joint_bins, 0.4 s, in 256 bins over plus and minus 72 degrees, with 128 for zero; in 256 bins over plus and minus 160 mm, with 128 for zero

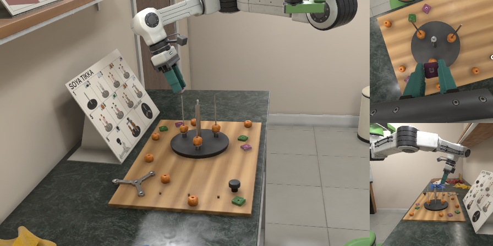R joints 38 92 -100 81 -68 96 -131, 786 48 1031, -39 6 -92, 14 99 0, 27. Torso joints 457. Base. Camera 475 1346 1494, 20 -89 -41, -98 -20 -6

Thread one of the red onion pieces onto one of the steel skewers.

128 127 127 129 126 128 125 66 128 128 128 128
